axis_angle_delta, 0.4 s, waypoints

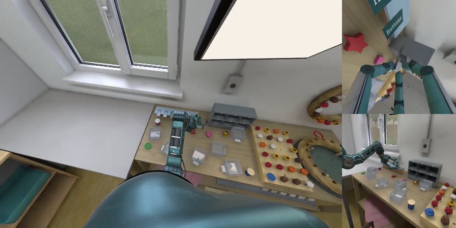R 449 -352 120, 10 -87 -48, -10 -49 87, 19, tips 0 -21 152, 15 8 152, -14 8 152. Base. Camera 101 -25 765, 59 -21 -78, -33 -94 0

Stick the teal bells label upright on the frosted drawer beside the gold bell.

position: -8.3 -7.2 -1.6; rotation: 0.35 -0.81 -0.48 32.9; gripper: 2.3; thumb: 0.0 -0.2 0.0; index: 0.2 0.1 0.0; middle: -0.2 0.1 0.0
base: 0.0 0.0 0.0
